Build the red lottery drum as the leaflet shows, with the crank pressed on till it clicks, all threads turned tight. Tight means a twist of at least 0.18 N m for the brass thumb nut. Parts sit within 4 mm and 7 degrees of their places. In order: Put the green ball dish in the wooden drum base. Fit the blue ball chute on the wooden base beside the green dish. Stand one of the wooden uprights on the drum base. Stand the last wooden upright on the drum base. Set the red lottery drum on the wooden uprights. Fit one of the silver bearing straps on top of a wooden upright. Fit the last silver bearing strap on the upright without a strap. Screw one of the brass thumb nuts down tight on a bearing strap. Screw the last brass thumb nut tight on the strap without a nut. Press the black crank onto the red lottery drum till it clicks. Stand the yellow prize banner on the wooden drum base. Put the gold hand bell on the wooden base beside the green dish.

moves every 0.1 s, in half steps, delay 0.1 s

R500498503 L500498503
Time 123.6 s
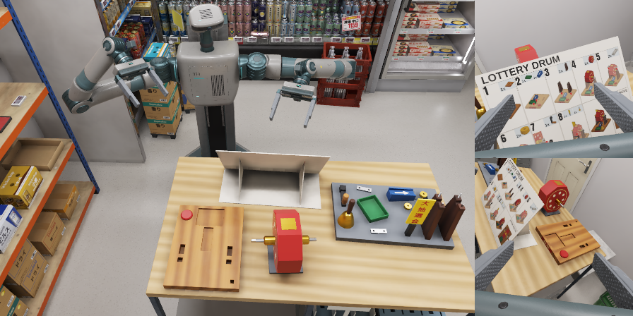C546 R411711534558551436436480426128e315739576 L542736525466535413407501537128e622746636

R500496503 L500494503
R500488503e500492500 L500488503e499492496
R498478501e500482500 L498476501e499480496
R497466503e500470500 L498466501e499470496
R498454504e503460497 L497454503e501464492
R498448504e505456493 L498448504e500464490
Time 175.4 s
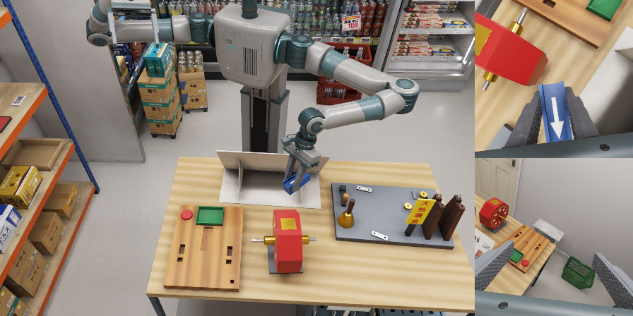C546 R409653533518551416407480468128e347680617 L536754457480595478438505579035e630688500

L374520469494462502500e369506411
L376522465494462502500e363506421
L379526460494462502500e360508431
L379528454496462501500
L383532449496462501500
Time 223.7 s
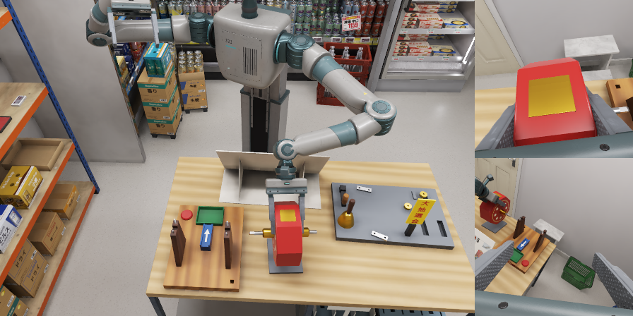C546 R409653533518551416407480468128e347680617 L531752410501570428400500499080e610697487

L433372485503504500500e436452467
Re500500500 L420378488503504500500e424452464
L411386493501504502500e414452465
L401396499e404456465
L392404504498504501500e399456469
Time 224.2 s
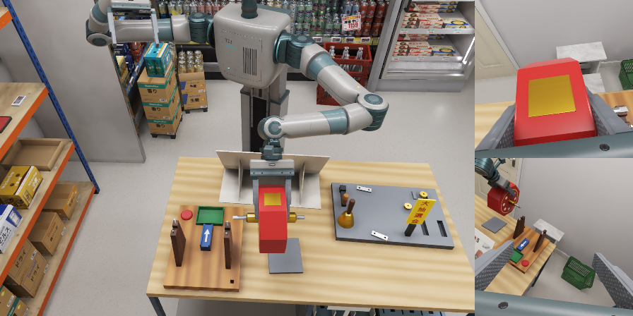C546 R409653532518551416407480468128e347680617 L514724406499572431400500502080e593683479

L383414508498506501500e388458471
L377424511497506500500e384460476
L371440513e377468479
L369460514496504501500e376476485
L368490516496504501500e377492489
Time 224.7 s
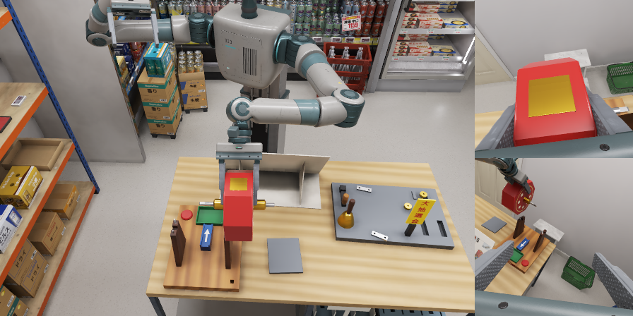C546 R409653533518551416407480468128e347680617 L488709407497572430400500505080e569675474

L372516515494502502500e381506494
L389544513496502501500
L414562511496502501500
L445576509497502500500
L469580507
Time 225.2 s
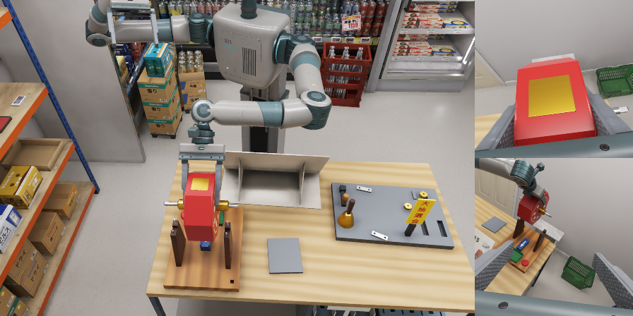C546 R408653533518551416407480468128e347680617 L463716409495569428400500506080e549680473

L489586506
L498584504
L503572503
L505558503
L505532503
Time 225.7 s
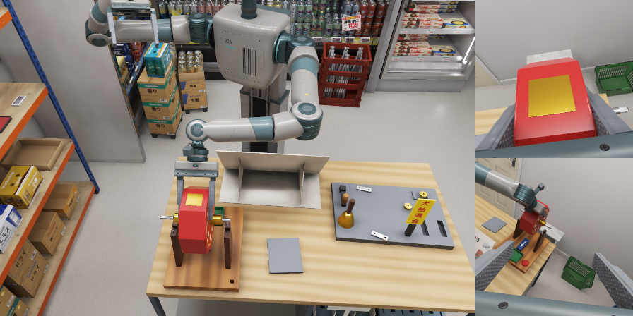C546 R409653533518551416407480468128e347680617 L460733409495569427400500507080e548688473

L504512505
hold
hold
hold
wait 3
L505492503
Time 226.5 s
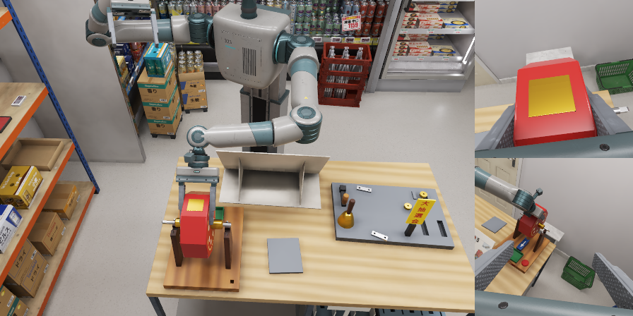C546 R408653533518551416407480468128e347680617 L460738409495569428400500507080e548691473

hold
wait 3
L504494505
L504498507498498501500
L504500507
L502504506
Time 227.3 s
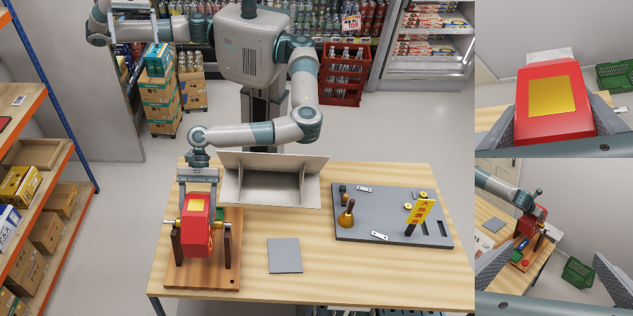C546 R408653533518551416407480468128e347680617 L461738410495569428400500507080e548691472

L503506503
L503508503501500502500
L503506503
L503506503
L503506503
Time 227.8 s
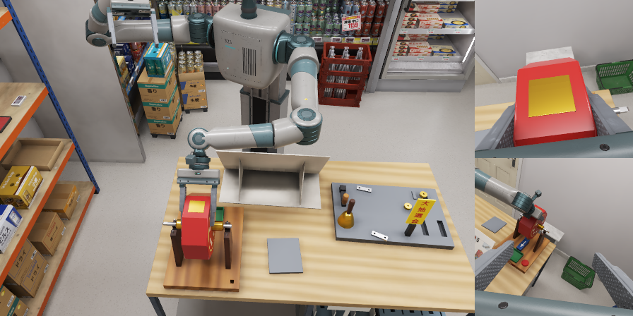C546 R408653533518551416407480468128e347680617 L460741410495569428400499506080e548693473

L503506503
L503506503
L503506503
L504508505
L504506505
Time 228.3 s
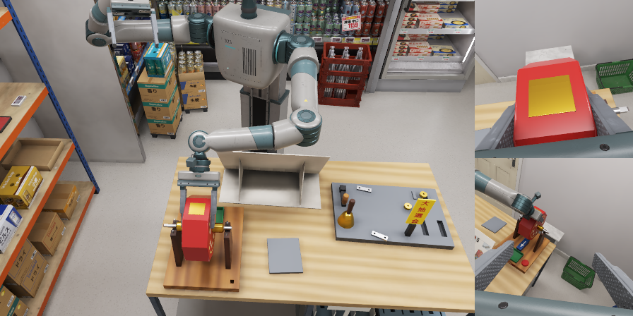C546 R408653533518551416407480468128e347680617 L460743410495569428400499506080e548694473

L503506503
L503506503
L501506504
L501506504e493502501
L503506503e493502501
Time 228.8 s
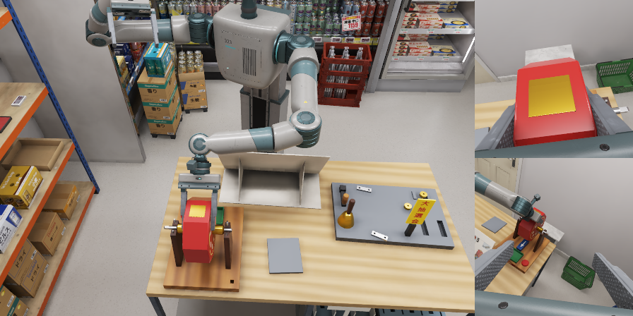C546 R408653533518551416407480468128e347680617 L461746410495569428400499506080e548696473

L503506503e493502501
L504504502e493504501
Le493504501
hold
hold
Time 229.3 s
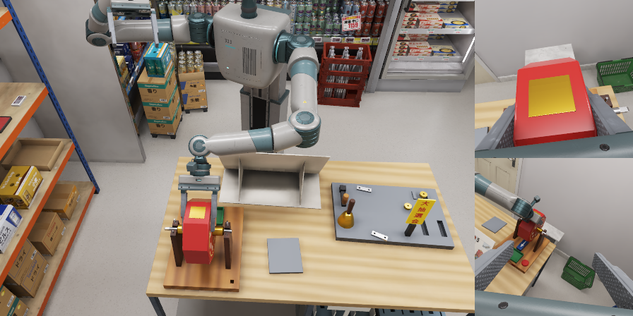C546 R408653533518551416407480468128e347680617 L460748410495569427400500506080e548696473

hold
L503494503500500500500
hold
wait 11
L503498503500500500514
hold
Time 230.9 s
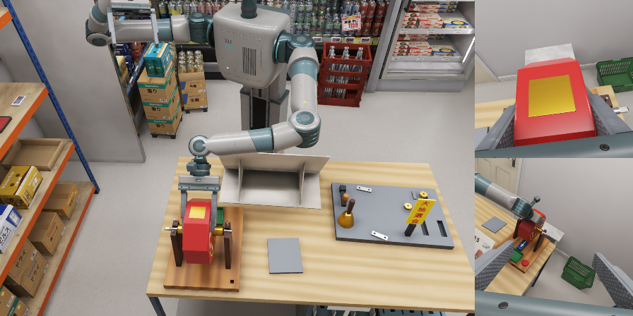C546 R408653533518551416407480468128e347680617 L460748410495569428400500506085e548696473

hold
hold
L503500500
hold
hold
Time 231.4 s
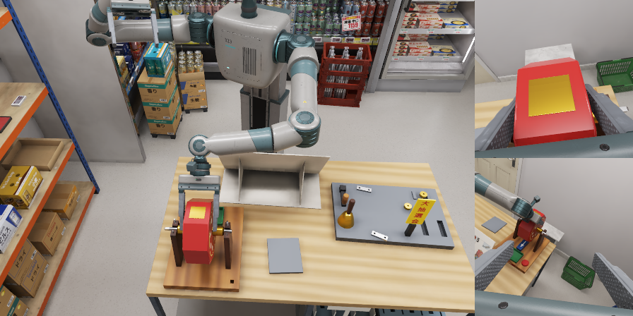C546 R408653533518551416407480468128e346680617 L460748410495569428400500506094e548696473

hold
L503480513
L503462526
L506432545
L507410556
L509394565
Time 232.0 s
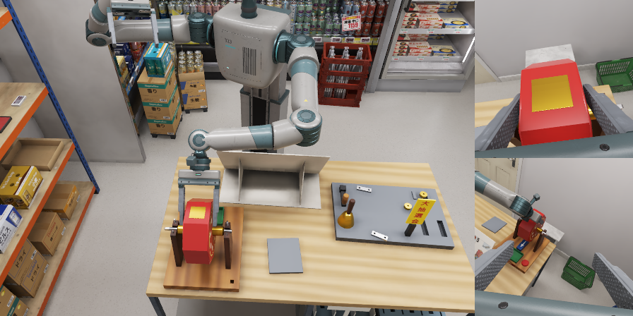C546 R408653533518551416407480468128e346680617 L461743413495569428400500506094e549694473

L512394565
L532416554500500500500
L556442542501502502500e554466500
L590474524503506500500
L615494514503510500500
